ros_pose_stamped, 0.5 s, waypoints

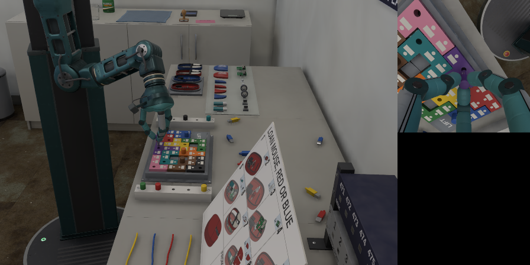R 276 256 75, 0 0 -100, -99 -12 0, 10, tips 0 -13 152, 12 7 152, -11 6 152. Base. Camera 1399 95 687, -85 22 -47, 24 97 0
pose: {position: {x: 0.2757, y: 0.2556, z: 0.0745}, orientation: {x: -0.749, y: 0.663, z: 0.000, w: 0.001}}
gripper: {position: 0.0099}
thumb: {thumb_x: 0.0000, thumb_y: -0.0128, thumb_z: 0.1521}
index: {index_x: 0.0122, index_y: 0.0070, index_z: 0.1521}
middle: {middle_x: -0.0111, middle_y: 0.0064, middle_z: 0.1523}
base: {forward: 0.0000, left: 0.0000, turn_left: 0.000}

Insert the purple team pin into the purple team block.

pose: {position: {x: 0.2760, y: 0.2560, z: 0.0633}, orientation: {x: -0.749, y: 0.663, z: 0.000, w: 0.007}}
gripper: {position: 0.0000}
thumb: {thumb_x: 0.0000, thumb_y: -0.0055, thumb_z: 0.1489}
index: {index_x: 0.0019, index_y: 0.0009, index_z: 0.1468}
middle: {middle_x: -0.0009, middle_y: 0.0003, middle_z: 0.1463}
